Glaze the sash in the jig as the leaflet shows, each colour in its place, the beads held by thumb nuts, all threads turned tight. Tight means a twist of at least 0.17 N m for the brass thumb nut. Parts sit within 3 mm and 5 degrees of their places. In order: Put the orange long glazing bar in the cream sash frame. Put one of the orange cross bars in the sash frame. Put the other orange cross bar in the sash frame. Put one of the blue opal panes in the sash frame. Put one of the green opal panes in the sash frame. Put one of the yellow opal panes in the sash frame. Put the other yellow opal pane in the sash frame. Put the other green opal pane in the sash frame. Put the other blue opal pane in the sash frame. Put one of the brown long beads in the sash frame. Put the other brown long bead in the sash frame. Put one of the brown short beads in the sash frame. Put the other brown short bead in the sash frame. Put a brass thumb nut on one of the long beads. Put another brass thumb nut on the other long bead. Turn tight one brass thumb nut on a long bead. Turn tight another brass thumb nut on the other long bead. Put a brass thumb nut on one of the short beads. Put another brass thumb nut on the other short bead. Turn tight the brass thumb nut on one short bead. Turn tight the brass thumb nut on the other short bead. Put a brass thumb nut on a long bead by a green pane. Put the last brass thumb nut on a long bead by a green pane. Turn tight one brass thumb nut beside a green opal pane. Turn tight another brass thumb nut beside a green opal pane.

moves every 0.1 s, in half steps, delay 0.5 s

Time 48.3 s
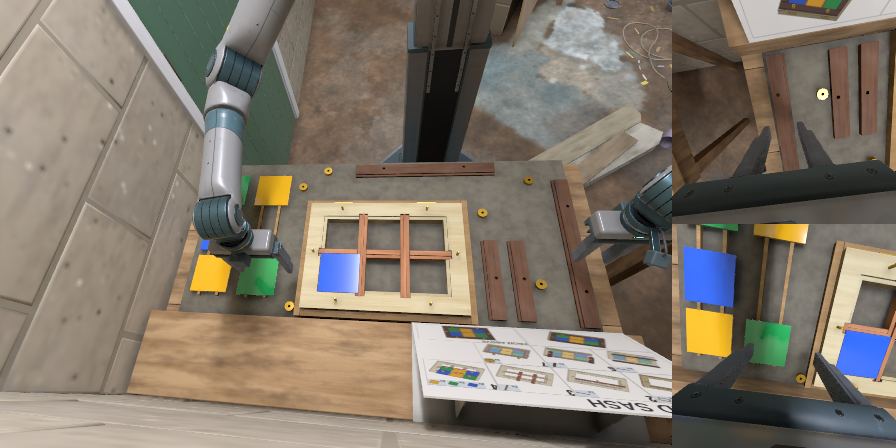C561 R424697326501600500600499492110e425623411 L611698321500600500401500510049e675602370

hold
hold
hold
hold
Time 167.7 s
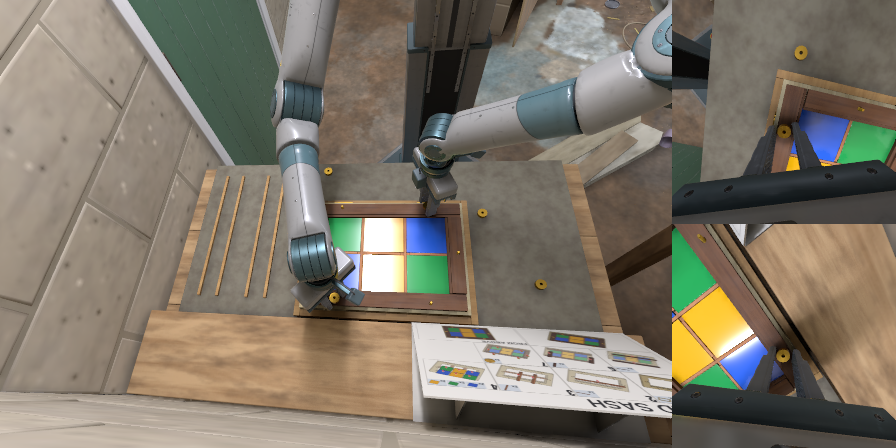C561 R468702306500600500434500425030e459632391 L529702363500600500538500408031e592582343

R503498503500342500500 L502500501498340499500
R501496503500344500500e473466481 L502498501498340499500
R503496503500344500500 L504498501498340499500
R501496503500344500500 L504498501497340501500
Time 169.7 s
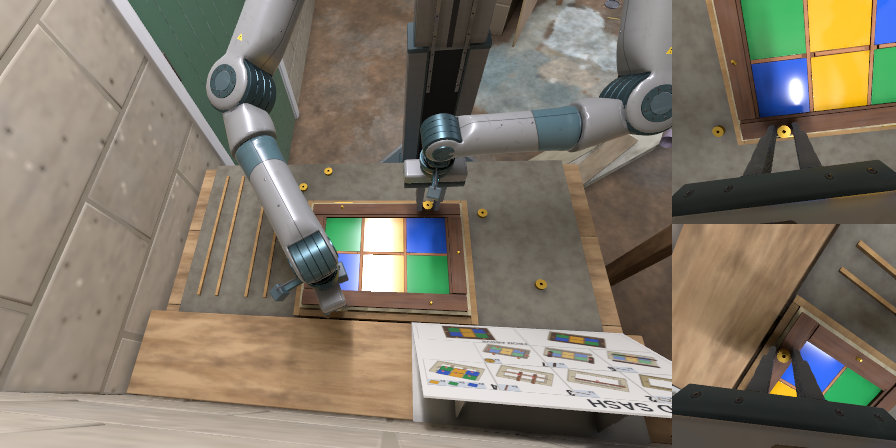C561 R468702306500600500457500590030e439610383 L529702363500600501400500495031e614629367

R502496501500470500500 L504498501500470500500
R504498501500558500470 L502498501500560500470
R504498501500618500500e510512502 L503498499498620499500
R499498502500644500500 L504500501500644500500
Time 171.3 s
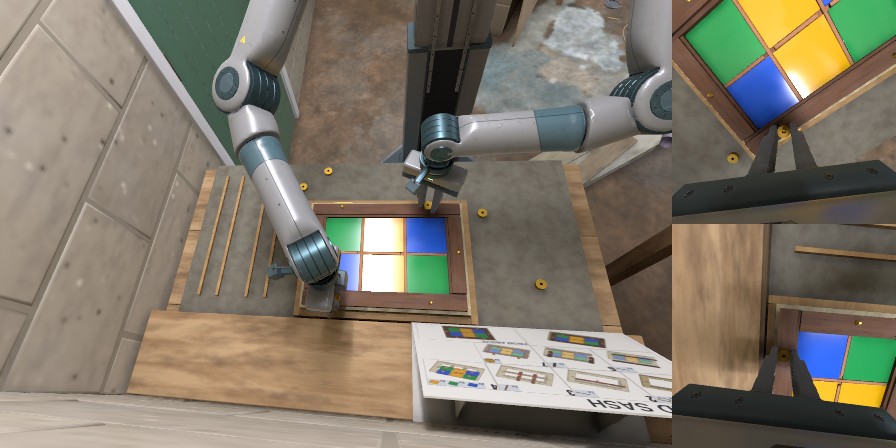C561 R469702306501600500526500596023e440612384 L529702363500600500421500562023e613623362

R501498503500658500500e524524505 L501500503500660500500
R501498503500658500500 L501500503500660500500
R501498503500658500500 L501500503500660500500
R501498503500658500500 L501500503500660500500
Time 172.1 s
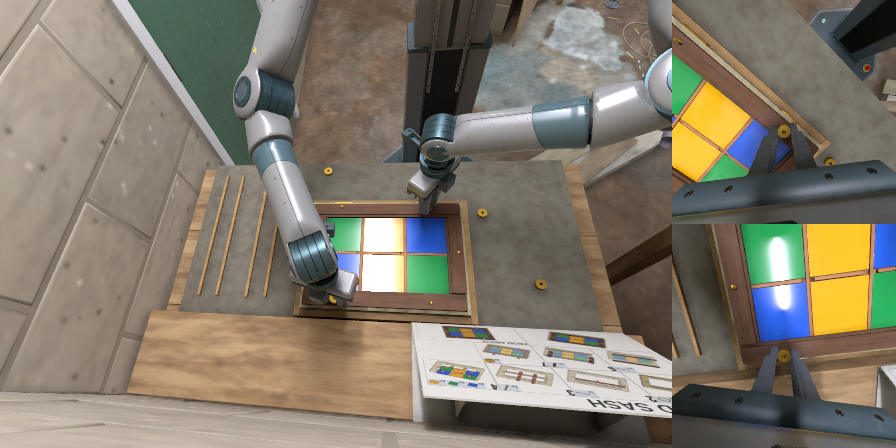C561 R468702306500600500594500465023e446621388 L529702363500600500571500571023e605601348

R501498503500658500500 L503498503500660500500
R501498503500658500500 L503498503500660500500e456446492
R499498502500658500500 L503498503500660500500
R499498502500646500500e546518496 L503498503500648500500
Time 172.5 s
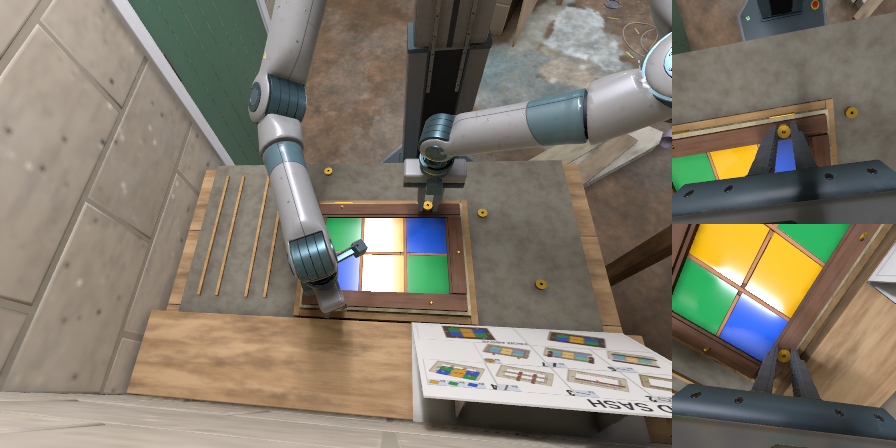C561 R468702306500600500521500402023e450626390 L529702363500600500597500477023e600592345

R499498502500604500500 L504498501500604500500
L504498501500558500500
hold
hold
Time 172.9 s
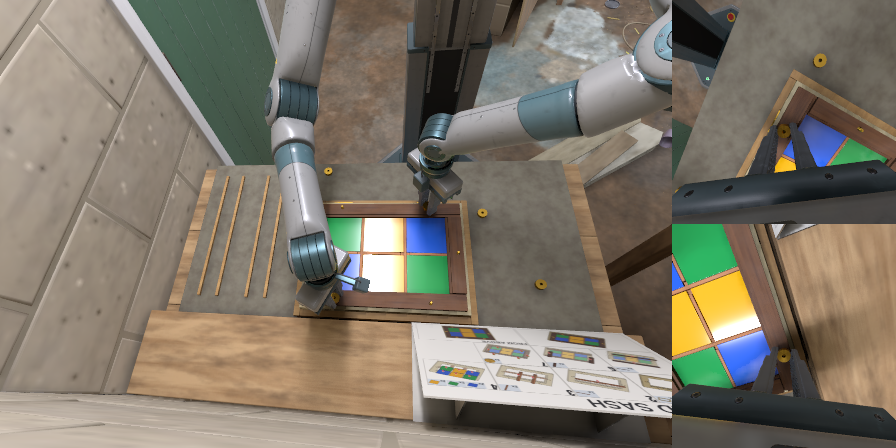C561 R468702306501600500438500422023e457631391 L529702363500600500543500410023e593583343

hold
R501498503500492500510 L504498501500490500510
R501498503500450500507 L503498503500448500507e534534500
R502498501500402500500 L504498501500400500500e552558503
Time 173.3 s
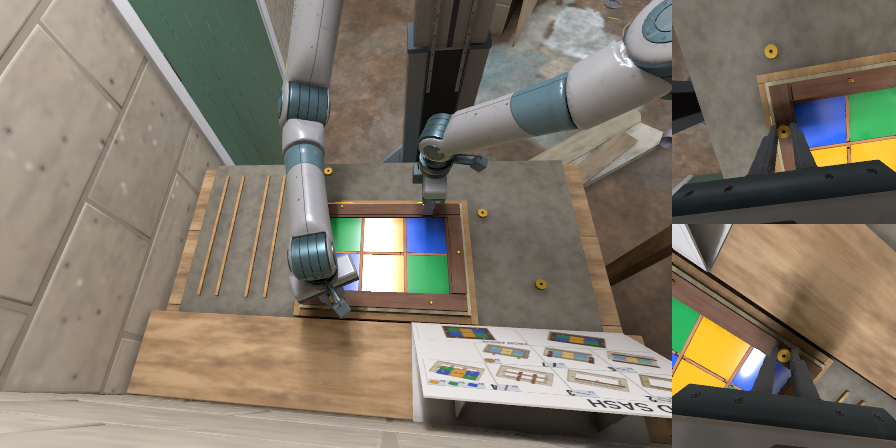C561 R468702306501600500406500466023e462634392 L529703363500600500488500401023e588577343

R504496501500364500500 L502498501500364500500
R502496501500348500500 L503498499500348500500
R503498503500344500500e459464484 L502498501500342500500
R501498503500344500500 L501500503500340500500
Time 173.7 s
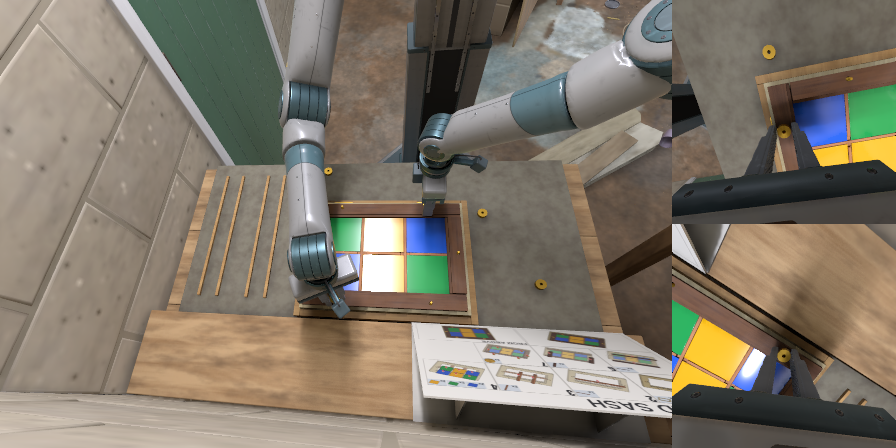C561 R468703306500600500406500466032e463634392 L529703363500600500489500401032e588577343

R501496503500344500500 L501500503498340499500
R501498503501342498500 L502500501498340499500
R501496503501342498500 L502498501498340499500
R503498503500342500500 L504498501499340502500
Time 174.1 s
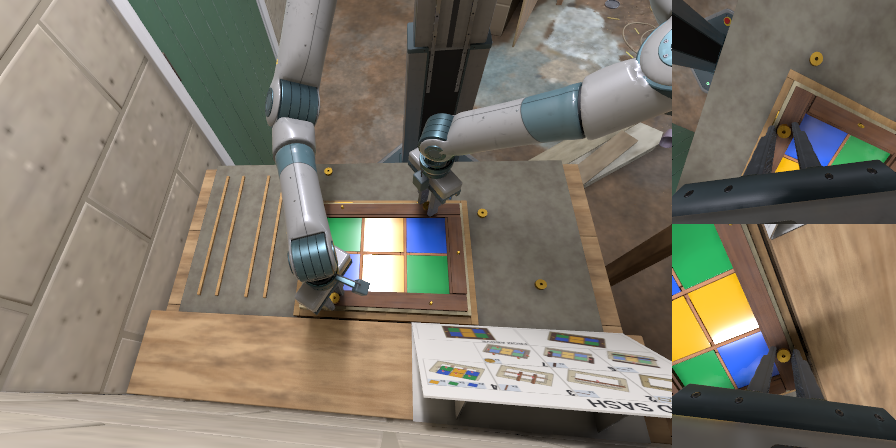C561 R468703306500600500452500412030e457631391 L529702363500600500557500418030e595586344

R501496503500344500500 L503498503499340502500
R503498503500342500500e477466481 L504500501499340502500
R501496503500342500500 L501500503500340500500
R501496503500344500500 L502500501500342500500
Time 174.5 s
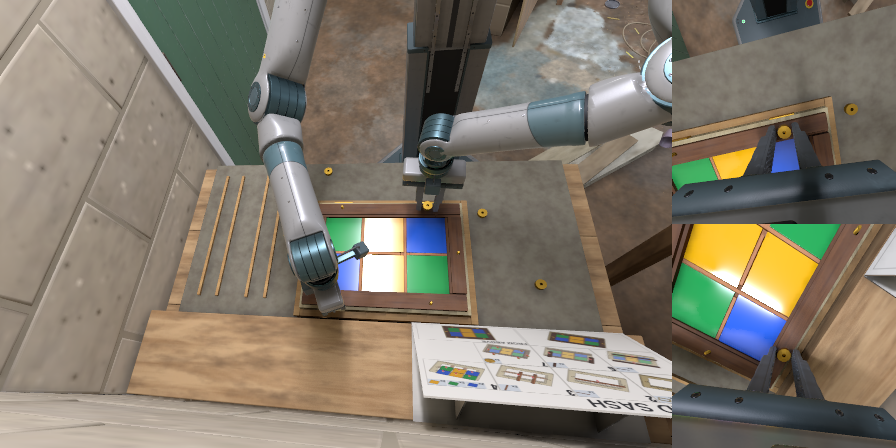C561 R468703306500600500538500407030e450626390 L529703363501600500600500494030e601595346

R501496503500352500500 L502498501498350499500
R501498503500362500500 L504498501498360499500e515544529
R504498501500364500500 L503498503498362499500
R502498501500358500500 L502498501498356499500
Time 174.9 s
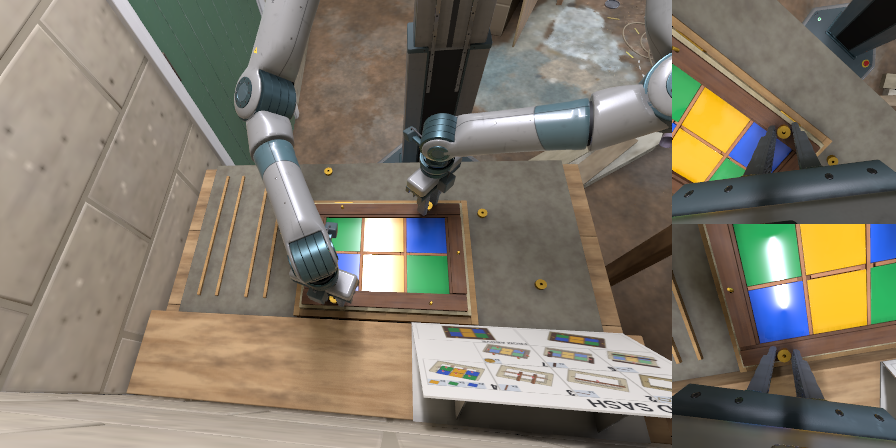C561 R468703306500600500596500470030e446621388 L529702363500600500567500574030e607605350

R501496503500352500500 L501500503500348500500
R501496503500346500500 L501500503500342500500
R501496503500344500500 L501500503498340499500
R504496501500342500500e494472481 L501498503498340499500
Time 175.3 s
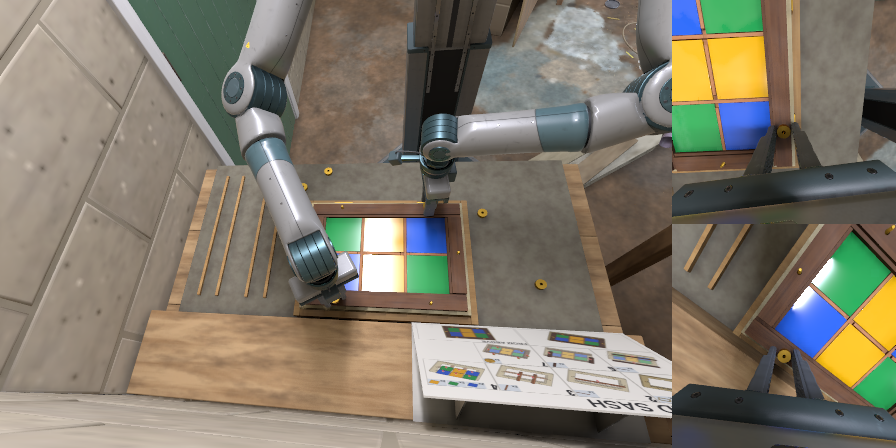C561 R468702306500600500587500550030e442617386 L529702363500600500490500599030e611615356

R502496501500342500500 L502498501498340499500
R501498503500342500500 L502498501498340499500
R501496503500344500500 L504500501498342499500
R501496503500346500500 L503500503498344499500
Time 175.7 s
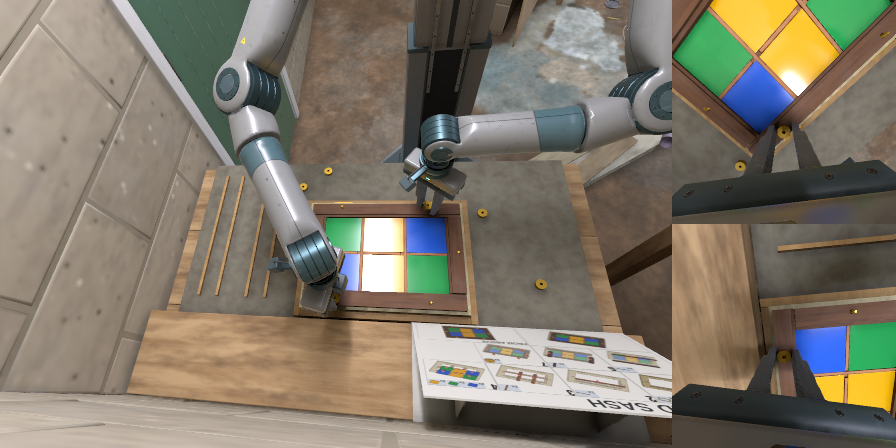C561 R468703306500600500521500598030e440613384 L529703363500600501418499558030e613624363

R501496503500348500500 L503500503498346499500
R503498503500350500500 L504498501498348499500
R501498503500384500500 L504498501498384499500
R502498501500470500500e505494493 L504500501498472499500
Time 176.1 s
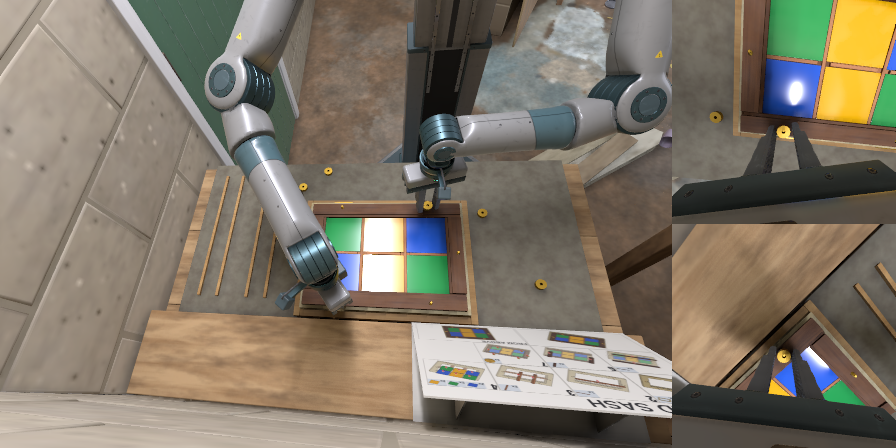C561 R468703306500600500438500578030e439609382 L529702363500600501404500472030e613634373

R502498501500558500470 L502500501498560499470
R504496501500618500500 L502498501500620500500
R504498501500642500500 L502498501500644500500
R501498503500652500500 L504498501500654500500
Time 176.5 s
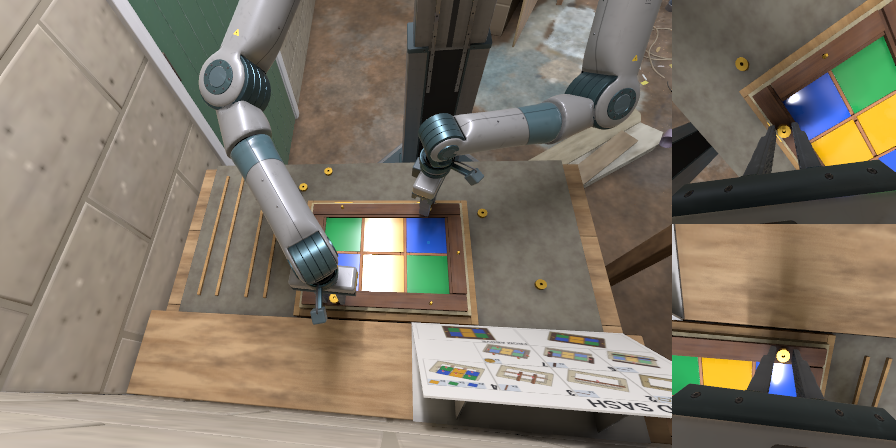C561 R468702306500600500400500505030e438606381 L529702363500600500459500409030e610644386

R501498503500654500500 L504498501500658500500
R501498503500658500500e513518505 L504498501500660500500
R501498503500658500500 L502498501500660500500
R501498503499658502500 L502498501500660500500
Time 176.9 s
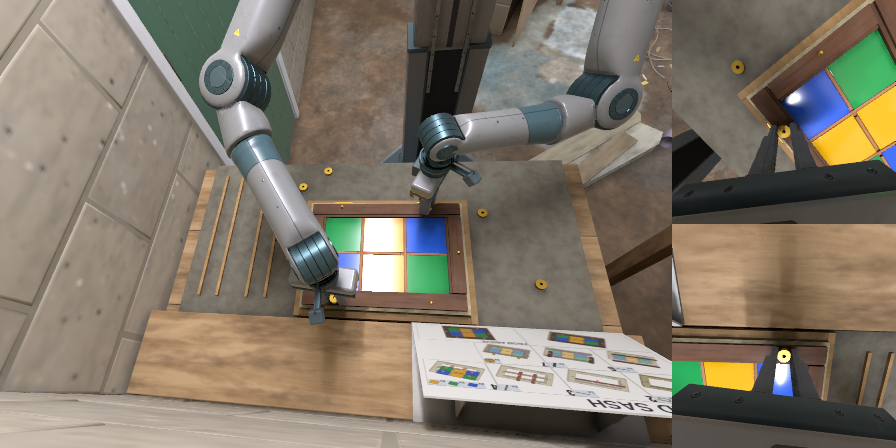C561 R469702306500600500405500530022e438606380 L529703363500600500436500423022e611643385

R501498503499658502500 L502498501500660500500
R501498503500658500500 L502498501500662500500
R501498503500658500500 L502498501500662500500
R501498503500658500500 L502498501500662500500
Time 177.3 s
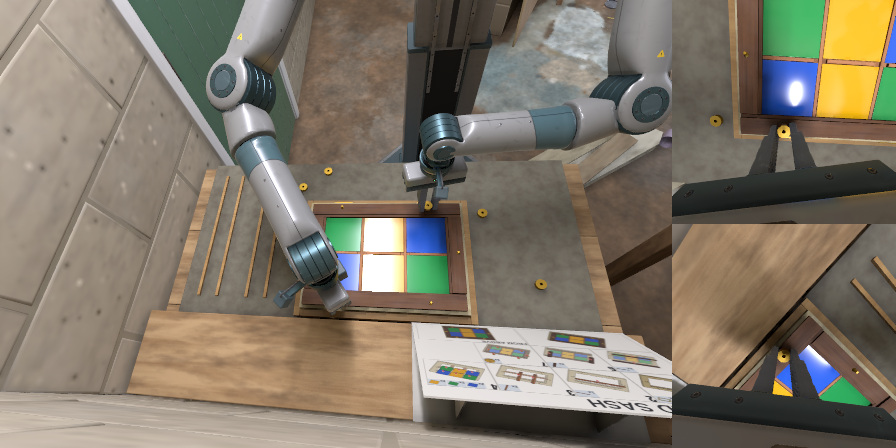C561 R468703306501600500462500592022e439609382 L529703363500600500400500500021e613634372

R501498503500658500500e519522505 L501498503500660500500
R501498503500658500500 L501498503500660500500
R501498503500658500500 L501498503500660500500
R501498503500658500500 L501498503500660500500
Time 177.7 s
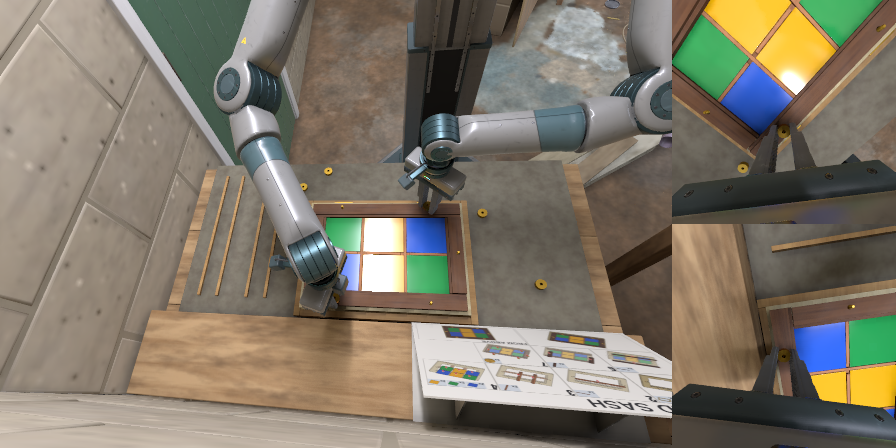C561 R468703306500600500547500588021e440613384 L529703363500600500438500578021e613623362

R501498503500658500500 L501498503500660500500
R502498501500658500500 L501498503500660500500
R500498500500658500500e531526503 L501498503500660500500
R500498500500658500500 L501498503500660500500
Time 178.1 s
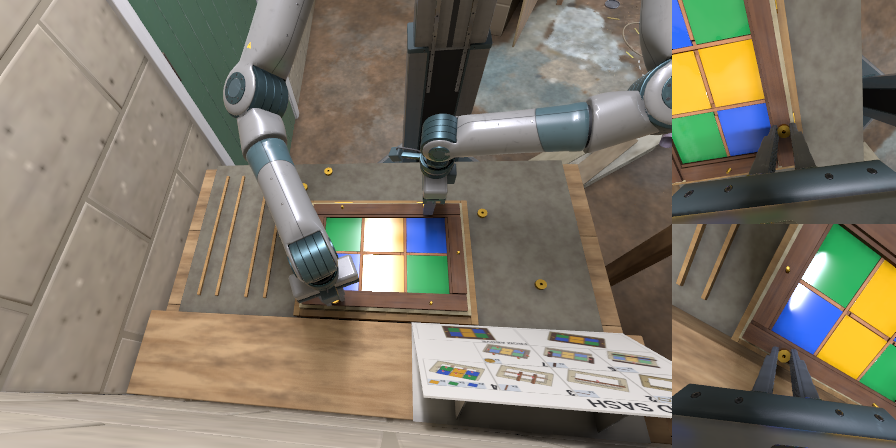C561 R468703306500600500598500519021e443617386 L529703363500600500522500597021e610612354

R499498502500658500500 L501498503500660500500
R499498502500658500500 L503498503500660500500
R499498502499658502500 L503498503500660500500e459440484
R499496502499658502500 L503498503500660500500
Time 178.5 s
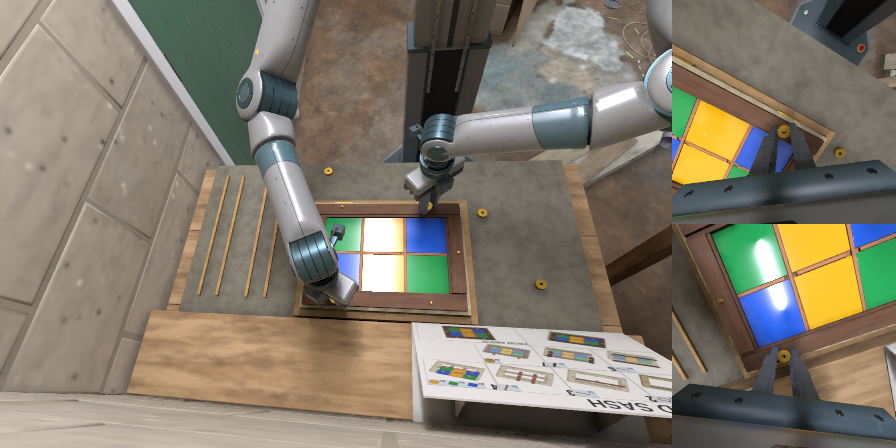C561 R468703306500600500577500436021e447622388 L529703363500600500590500543021e606602349

R499496502499656502500e542522501 L503498503500660500500
R499496502499656502500 L503498503500660500500
R499496502500646500500 L503498503500648500500
R501496503500604500500 L504498501498604499500
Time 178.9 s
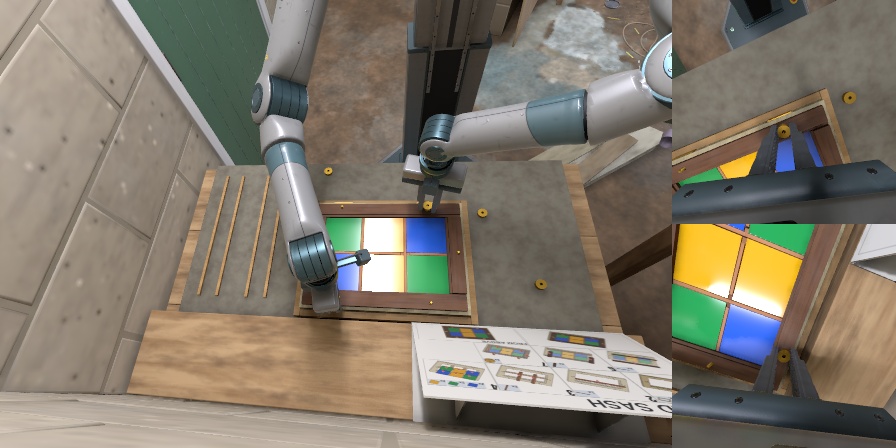C561 R469703306501600500499500400021e451627390 L529703363500600500590500456021e600592345

R501496503500558500500 L504498501498558499500
hold
hold
hold
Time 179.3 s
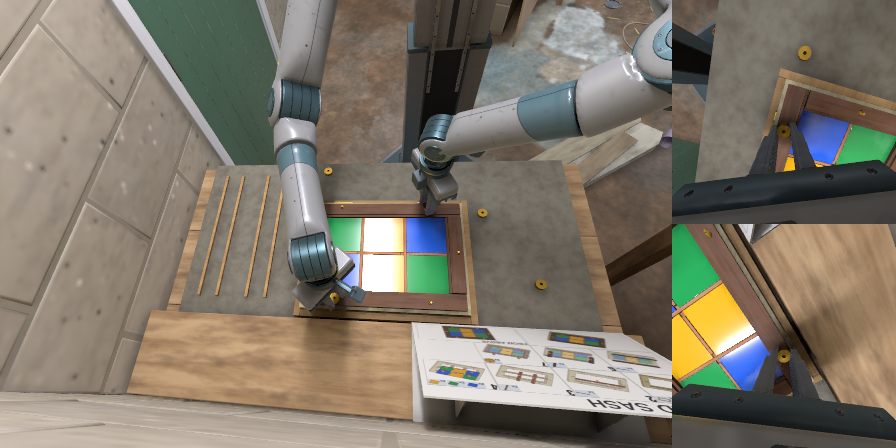C561 R468703306501600500423500437021e458632391 L529703363500600500522500402021e593583343

R499496502500490500510 L504498501500492500510
R499496502499448502509 L504498501500454500509
R504496501500400500500e469476486 L504498501500410500500
R504498501500364500500 L502498501498376499500
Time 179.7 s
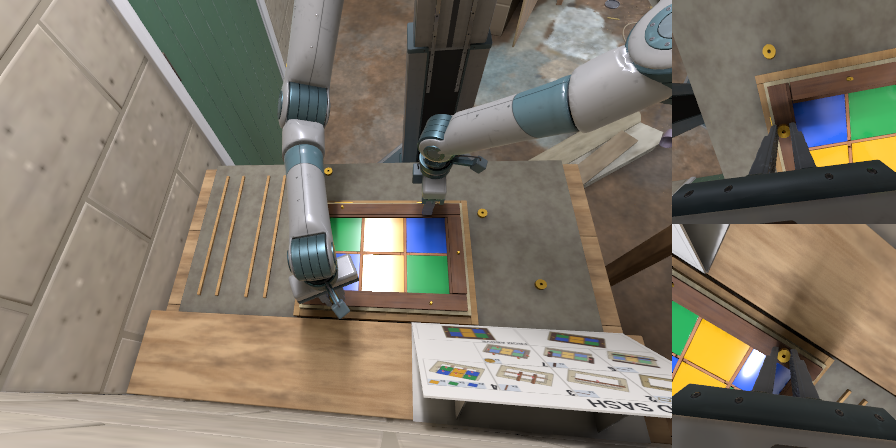C561 R468703306501600500405501468021e462634392 L529703363500600500487500401021e589579343

R502498501500348500500 L502498501498362499500
R503500503500342500500 L501498503500358500500
R503496503500340500500e461464483 L502498501500358500500
R503496503500340500500 L504498501500356500500
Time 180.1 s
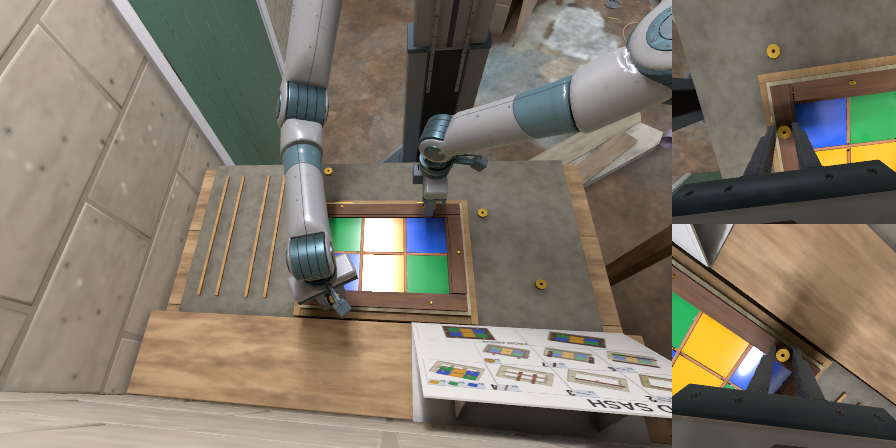C561 R468703306500600500411500455030e462634392 L529703363500600501498501400030e590580343

R501496503500342500500 L502498501500356500500
R501498503501342498500 L502498501499356502500
R501498503503342499500 L501498503497356501500
R501496503500340500500 L503500503498356499500
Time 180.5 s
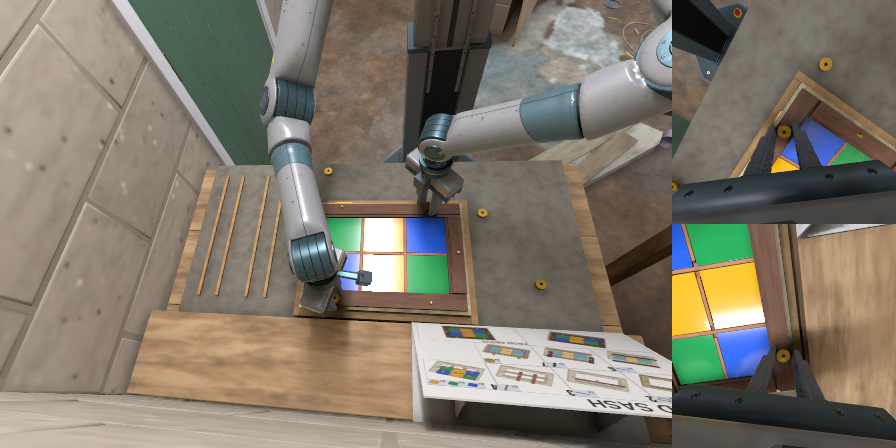C561 R468703306500600500474500404030e455630391 L529703363500600500567500426030e595586344

R501496503500340500500 L501500503500356500500e525550520
R501496503500340500500e479466481 L502500501500356500500
R503498503500340500500 L502498501499358502500
R501496503500340500500 L501498503500358500500
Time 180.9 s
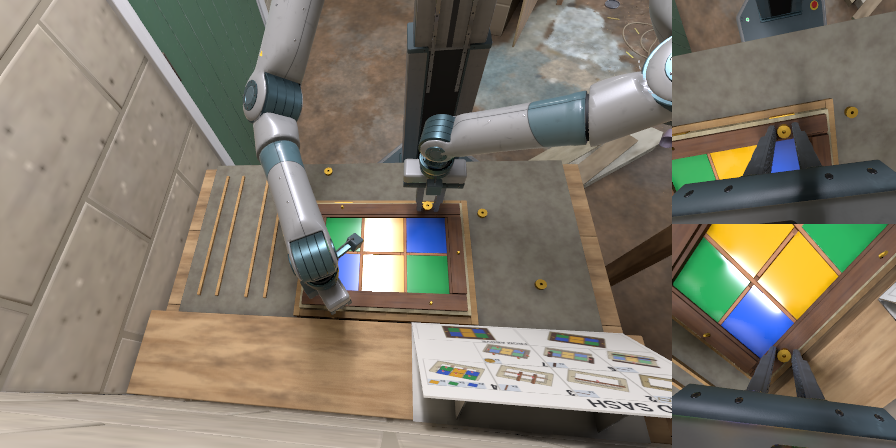C561 R468703306500600500559500419030e449625389 L529703363500600500600500498030e601594346

R501498503500356500500 L504498501498372499500
R502496501500438500500 L502498501498448499500
R501498503500530500470 L502498501497538501470
R501498503500604500500 L501498503499608502500
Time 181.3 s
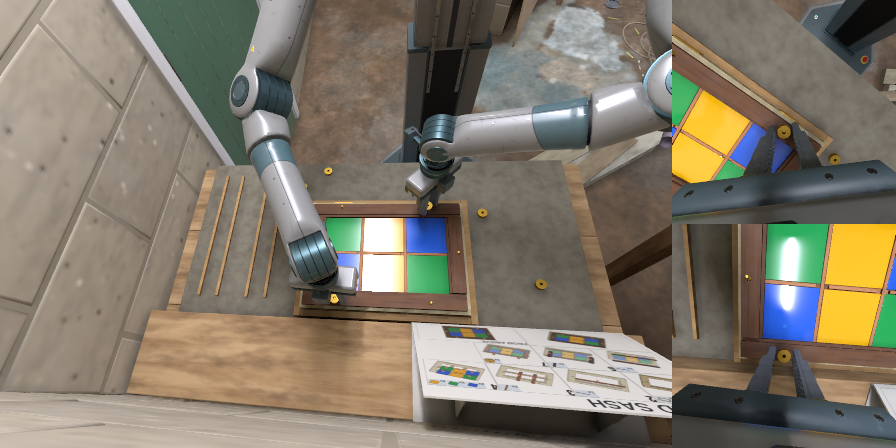C561 R468703306500600500600500495030e444620387 L529703363500600500571500571030e606603349

R499498502500636500500e520520503 L501498503500640500500
R501498503500646500500 L501498503500650500500
R502498501500650500500 L502498501500652500500
R502498501500650500500 L504498501500652500500
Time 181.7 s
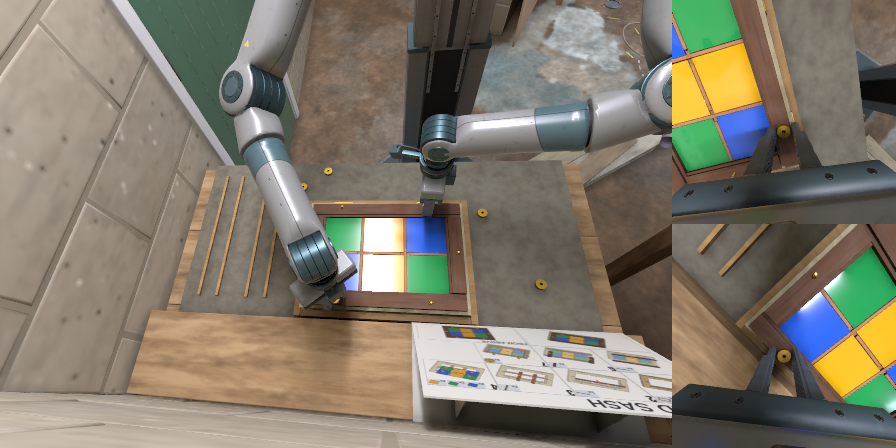C561 R468703306500600500583500556030e442616386 L529703363500600500522500597030e609610353

R502498501500650500500 L504498501501652498500
R500498500500648500500e528524504 L504498501501654498500
R499498502500648500500 L502498501500654500500
R501498503500650500500 L502498501500654500500
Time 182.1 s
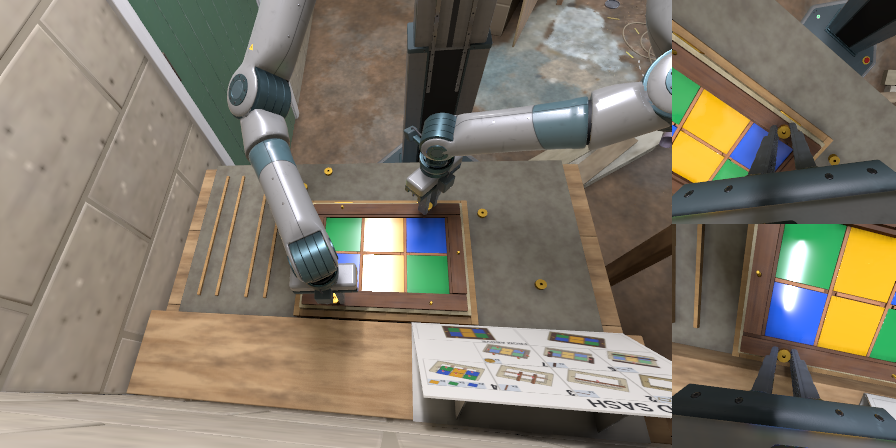C561 R468703306500600500599500487023e444619387 L529703363500600499583501556022e606603349

R503498503500650500500 L502498501498644499500
R503498503500650500500 L502498501498606499500
R504498501500644500500e538522502
R504498501500606500500
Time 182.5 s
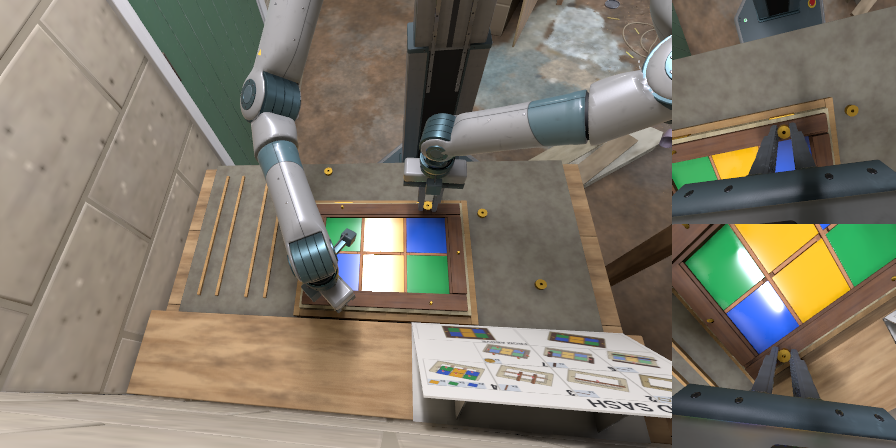C561 R468703306500600500565500424023e448623389 L529703363499600500599501484021e601593345

L502498501500510500500
R502498501499524502500
R502498501
hold
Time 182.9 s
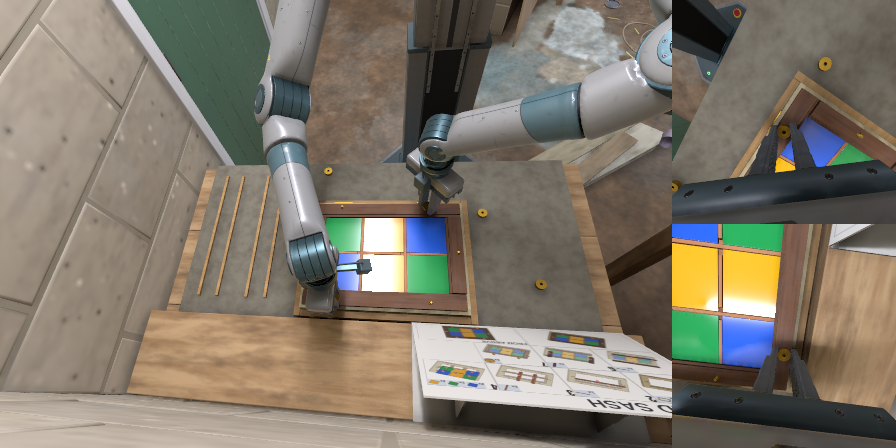C561 R468703306501600500478500402022e453628390 L529703363500600500555500417022e595586344

hold
R502498501500546500500
R502498501500584500500
R502498501500582500500
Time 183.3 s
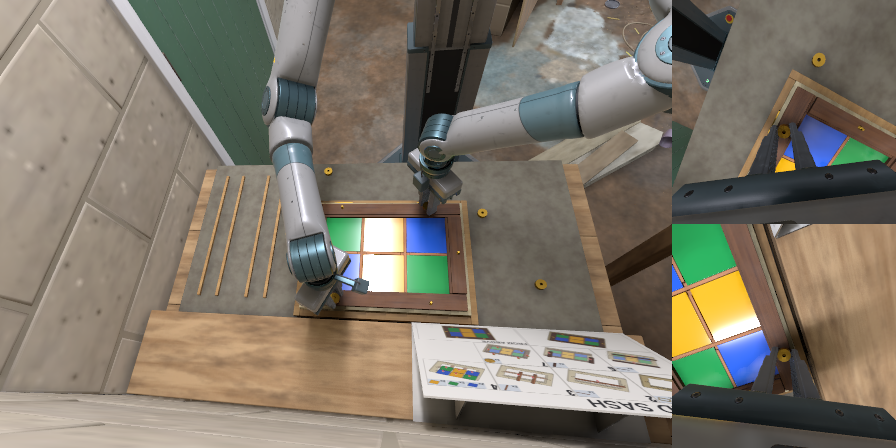C561 R468703306501600500445501416023e456630391 L529703363500600500551500414022e594585344

R502498501499552502500
hold
hold
hold
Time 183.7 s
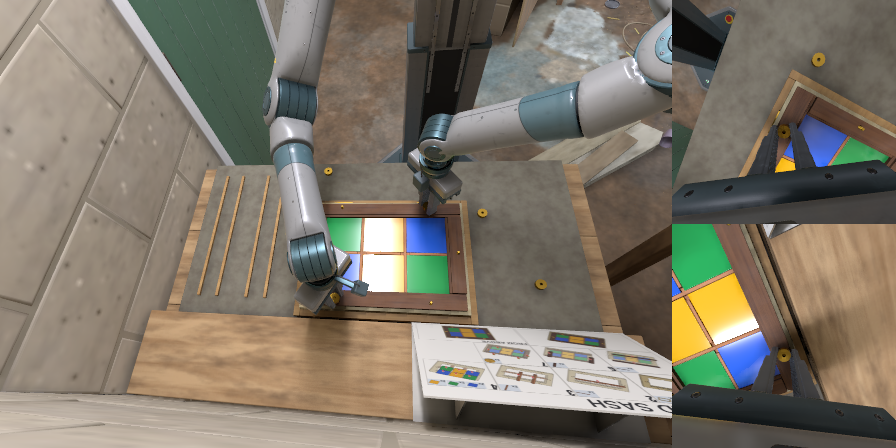C561 R468703307501600501437501423023e456630391 L529703363500600500550500414022e594585344

hold
R502498501500502500510 L503498503500502500510
R502498501500502500509 L503498503500502500508
hold
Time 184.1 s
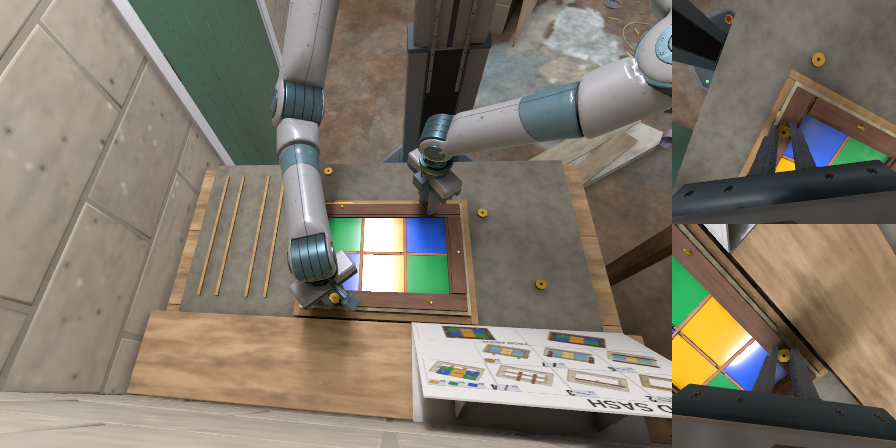C561 R468703306500600500417501444022e459632391 L529703363500600500550500414022e594585344

hold
R503490503 L501492503
R503480503 L502480501
R500466511499496502500 L506468496499494502500
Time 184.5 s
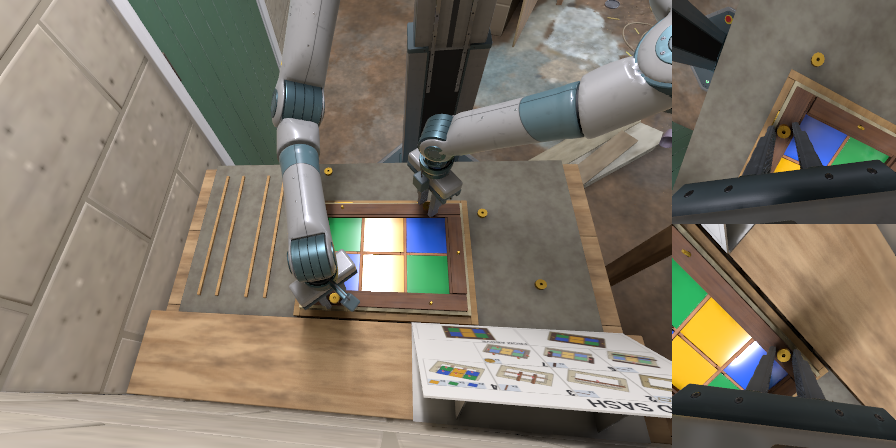C561 R468703306500600500417501444031e460632391 L529703363500600500550500413032e594585344

R500458523499486502500 L514458490500484500500
R499460553500464500505e454508536 L533460476500464500505
R496468588500438500500e430514566 L553468456500436500500
R494478624500410500500e409514594 L577478437500408500500
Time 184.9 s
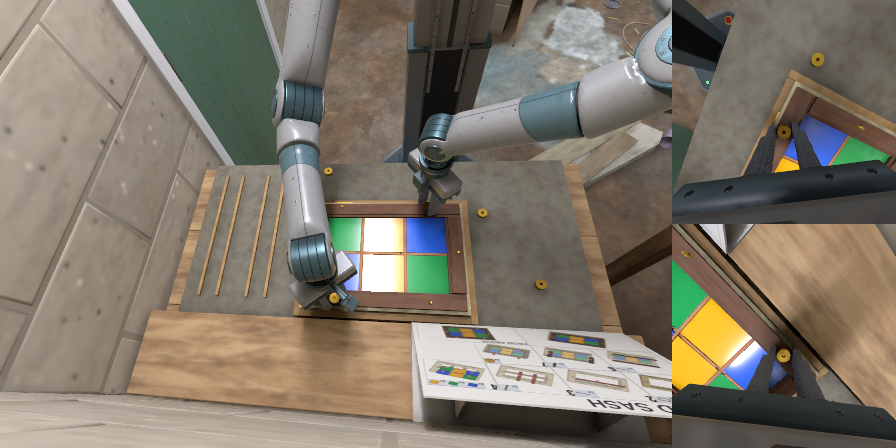C561 R468702306501600501417501445031e460632391 L529702363500600500549500413030e594585343

R493484654500390500500e393508613 L594484422500388500500
R493488671503378499500e383494623 L601488414500376500500
R492492679503372499500 L607492410500372500500
R493494681504370500500 L607494408500368500500
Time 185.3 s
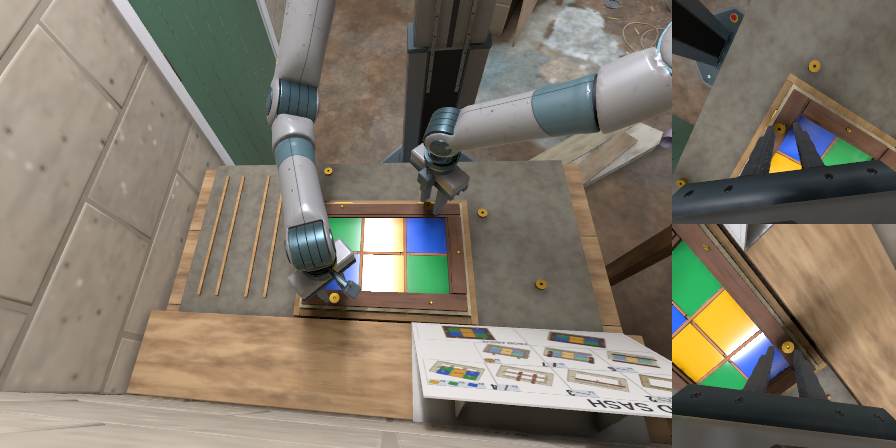C561 R468696311500600500423500436036e456633394 L531696360500600500559500419035e597581342

R492498681504370500500 L610498407500368500500e608506515
R493502681504370500500 L609502409500368500500
R493506683503370499500 L608504406498368499500
R493508681503370499500 L607508408498368499500
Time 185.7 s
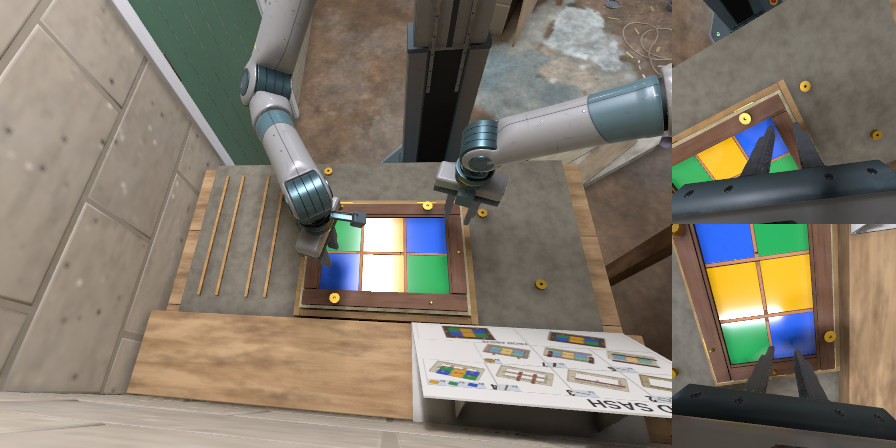C561 R467694334499600499473499404036e440635412 L545694348500600500595500469035e614580340

R492510681503372499500 L607512408498370499500
R494512669503380499500 L601512414498378499500
R494512652503392499500 L591512423500392500500
R497508616503416499500 L571510441498416499500
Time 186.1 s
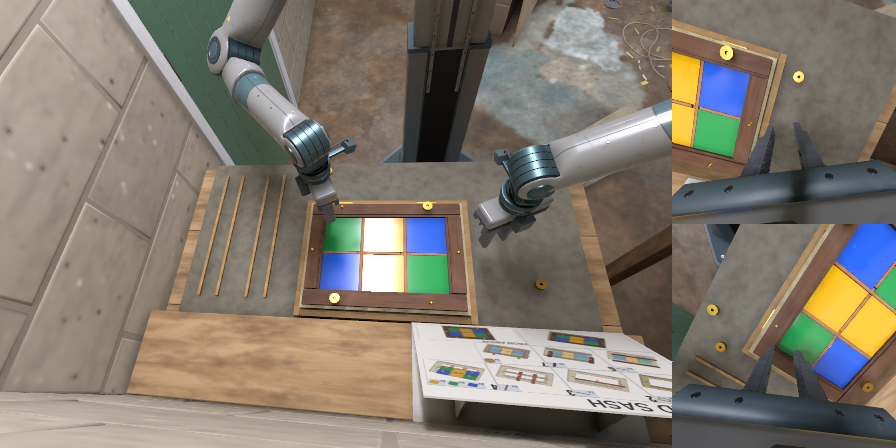C561 R466694363499600499543499410036e421628432 L563694332500600501591500541035e633581342

R496506578503444499500 L547506460498444499500
R499502542502470501500 L525502479497470501500
hold
R501498509
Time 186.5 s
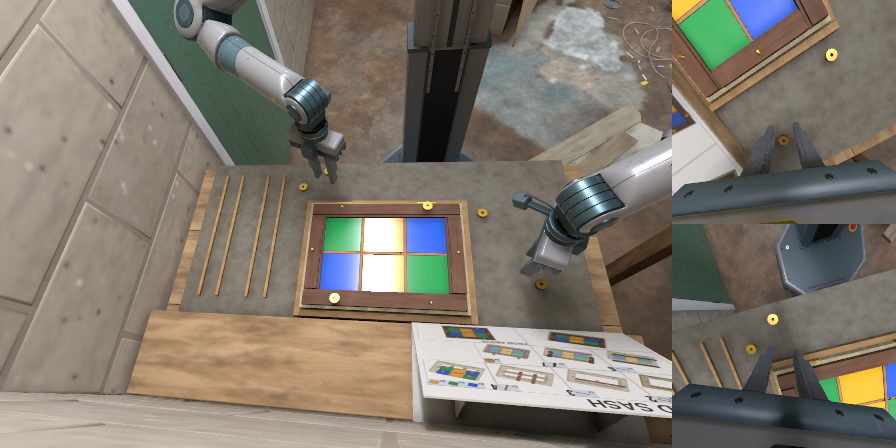C561 R464696391500600499591500459036e407614449 L579696317500600501541499591035e645584346

hold
L502500501500500500500
hold
hold
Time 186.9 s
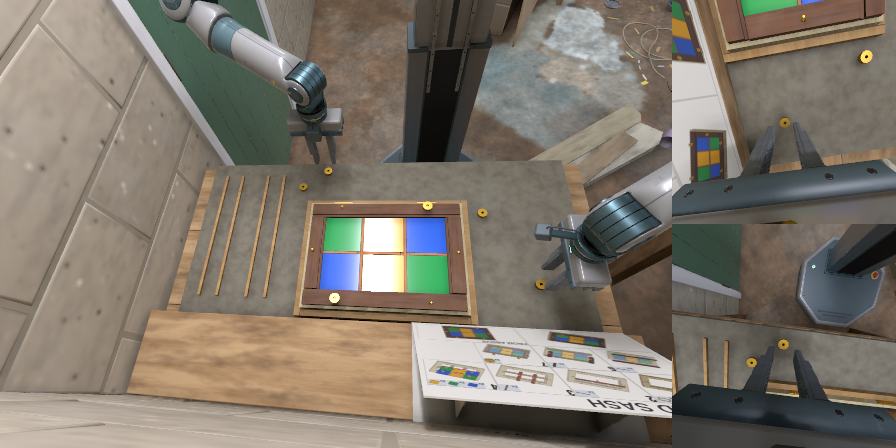C561 R464697403500600499599500490036e401606455 L587697310500600500510500599035e649586348

L501498503
hold
hold
hold
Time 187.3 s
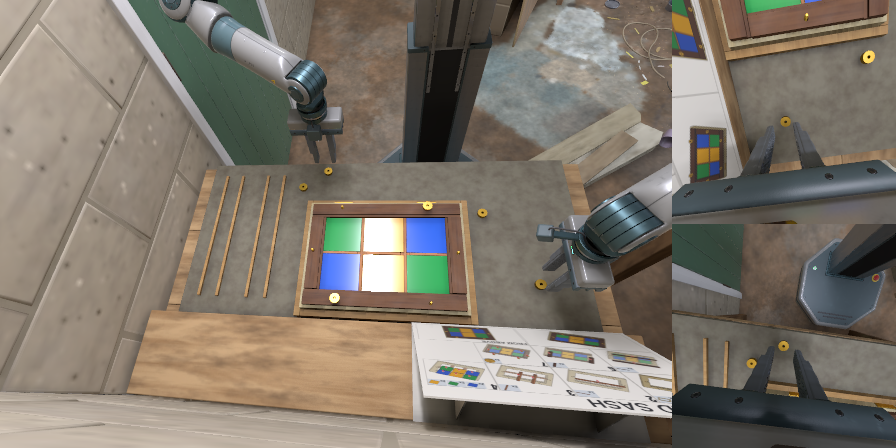C561 R464697404500600500600500491036e401606456 L587697310500600500509500600035e650586348

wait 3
R500508500 L502508505
R500520500 L504520506e490508498
R500538500 L503538508
R502550501 L502550505
R501558503 L502556505
R501556503 L501556503
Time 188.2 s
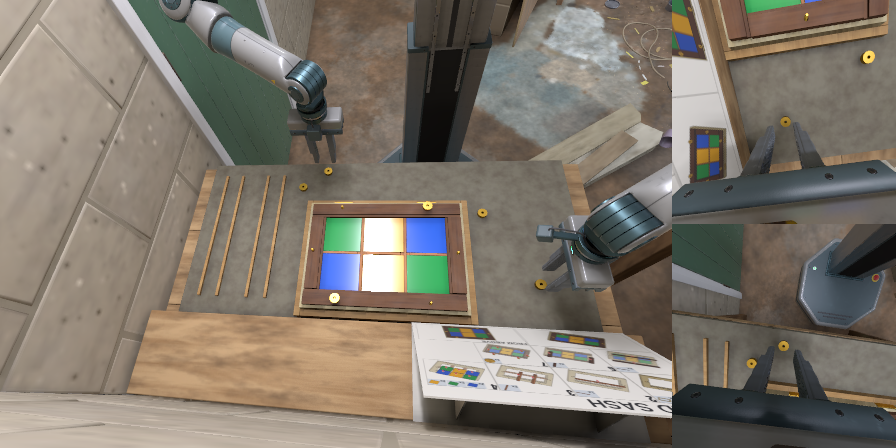C561 R464697404500600500600500491036e401606456 L587697310500600500509500600035e650586348

R501546503e512518496 L501546503
R501532503e508514495 L501532503
R502520501 L501520503
hold
